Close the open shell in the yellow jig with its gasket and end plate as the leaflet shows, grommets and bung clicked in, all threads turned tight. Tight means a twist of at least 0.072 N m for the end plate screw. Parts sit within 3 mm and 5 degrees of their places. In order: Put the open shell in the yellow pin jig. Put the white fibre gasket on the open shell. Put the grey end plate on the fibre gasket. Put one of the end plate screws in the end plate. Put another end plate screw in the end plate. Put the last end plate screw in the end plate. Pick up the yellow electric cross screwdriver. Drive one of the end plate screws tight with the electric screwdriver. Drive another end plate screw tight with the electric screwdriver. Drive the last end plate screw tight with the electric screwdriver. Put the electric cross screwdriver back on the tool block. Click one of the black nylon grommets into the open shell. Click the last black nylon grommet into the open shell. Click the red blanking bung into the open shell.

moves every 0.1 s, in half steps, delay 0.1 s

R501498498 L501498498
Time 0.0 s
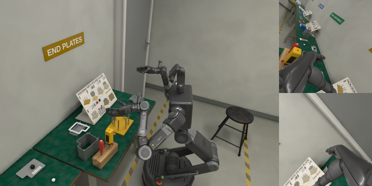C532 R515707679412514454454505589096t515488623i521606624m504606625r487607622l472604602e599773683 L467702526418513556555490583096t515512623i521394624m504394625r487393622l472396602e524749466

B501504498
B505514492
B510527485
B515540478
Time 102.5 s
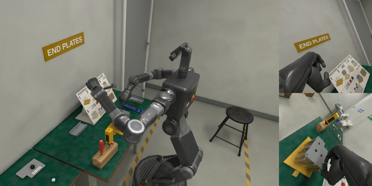C532 R482739577475596510462500407000t518535606i519554608m507544567r490541560l479540554e558698650 L439669530489575565549561438007t518469606i518437608m506456574r490460566l479461560e505666427

R503504403500478500500e447500445
R503512403500478500500
R502518405500478500500
R504530415498480499500
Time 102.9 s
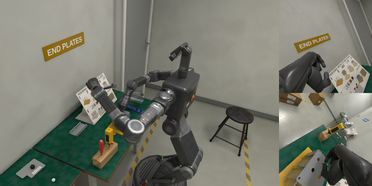C532 R482741554475597506479501402000t518535606i519554608m507544567r490541560l479540554e546699636 L439669530489575565549561438007t518469606i518437608m506456574r490460566l479461560e505666427

R503534430498484499500
R502530454500488500500
R503520475499492502500
hold
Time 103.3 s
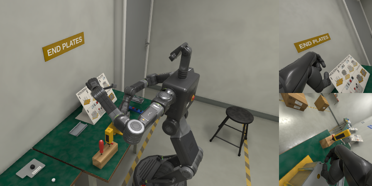C532 R483747543475597504488500401000t518535606i519554608m507544567r490541560l479540554e542702628 L439669530489575565549561438007t518469606i518437608m506456574r490460566l479461560e505666427

hold
R501498503500500500500
hold
hold
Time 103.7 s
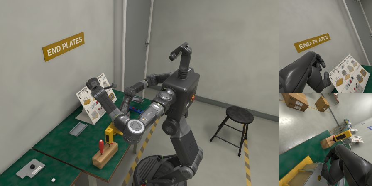C532 R483748543474597503488500401000t518535606i519554608m507544567r490541560l479540554e542702628 L439669530489575565549561438007t518469606i518437608m506456574r490460566l479461560e505666427

R501502503
R502504505
R502506505
R503504504
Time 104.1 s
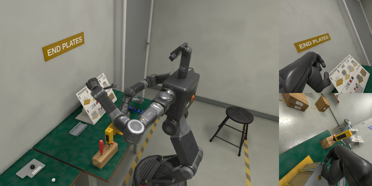C532 R483749544474597503488500401000t518535606i519554608m507544567r490541560l479540554e543703628 L439669530489575565549561438007t518469606i518437608m506456574r490460566l479461560e505666427

R502504501
R502504501
hold
hold
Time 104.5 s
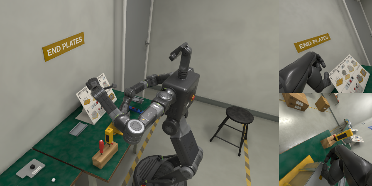C532 R483750544474597503488500401000t518535606i519554608m507544567r490541560l479540554e543703628 L439669530489575565549561438007t518469606i518437608m506456574r490460566l479461560e505666427

hold
hold
R502500501
hold
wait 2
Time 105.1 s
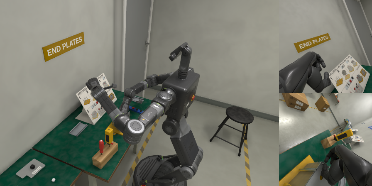C532 R483750544474597503488500401000t518535606i519554608m507544567r490541560l479540554e543704628 L439669530489575565549561438007t518469606i518437608m506456574r490460566l479461560e505666427

R504500502
R504502502
R504504502
R502504501
hold
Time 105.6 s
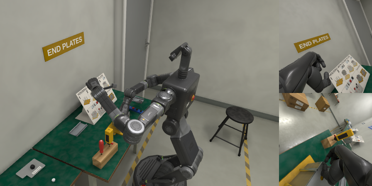C532 R483751544474597503488500401000t518535606i519555608m507544567r490541560l479540554e543704628 L439669530489575565549561438007t518469606i518437608m506456574r490460566l479461560e505666427

R502500501
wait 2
R502500501
Rl500500501
R502502501t500501500i500499500l500500501
Rt500499500i500501500l500500499
Rt500498500i500502500l500500499
Rt500497500i500503500
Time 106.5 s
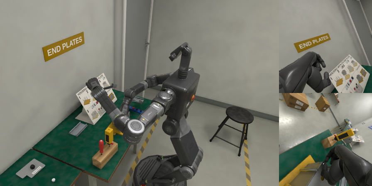C532 R483752544474597503488500401000t518535606i519555608m507544567r490541560l478540554e543704627 L439669530489575565549561438007t518469606i518437608m506456574r490460566l479461560e505666427

R502498501t500497500i499503500
Rt500499500i499504500m500500502r500500502l500500502
Rt500501500r500499503l501499504
Rm500500502r500498503
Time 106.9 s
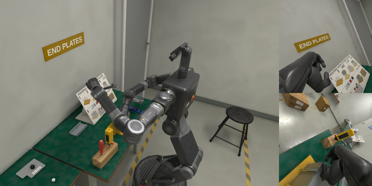C532 R483752544474597503488500401004t518532606i518559608m507544569r490541561l478540555e543704627 L439669530489575565549561438007t518469606i518437608m506456574r490460566l479461560e505666427

Rm500500502r500499503l501499503
Rm500500502l500500502
Rm500500502r500500502
Rm500500502r500500501l500500501
Rm500500502
R502490501
R501474503m500500502
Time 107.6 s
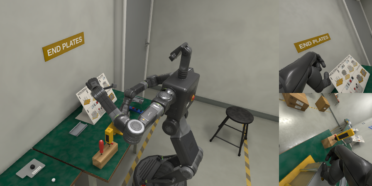C532 R483752544474597503488500401004t518534606i518561608m507544572r490540566l479539559e543704627 L439669530489575565549561438007t518469606i518437608m506456574r490460566l479461560e505666427

R497456512497504501500
R487446527495510502500
R478442549489518504500
R471440573488526505500
